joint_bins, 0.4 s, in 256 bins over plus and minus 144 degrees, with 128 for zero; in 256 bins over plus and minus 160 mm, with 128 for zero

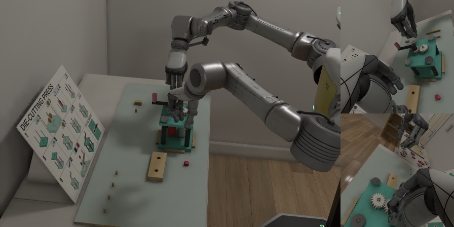R joints 91 52 -68 101 110 -59 -13, 633 -24 195, -2 2 -100, 17 99 2, 8, tips 16 37 135, 26 64 135, 7 60 135, -11 47 60. L joints 90 83 -70 119 106 -56 6, 597 237 230, 0 -1 -100, -63 78 0, 30, tips 15 -28 134, 26 -73 135, 7 -74 135, -11 -44 71. Torso joints 585. Base. Camera 562 1414 958, 6 -86 -51, -99 -10 5

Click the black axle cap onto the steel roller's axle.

128 126 125 132 124 133 134 0 127 128 128 128 128 128 128 128 128 128 128 128 128 128 128 128 128 128 128 73 128 128 128 128 128 128 128 128 128 128 128 128 128 128 128 128
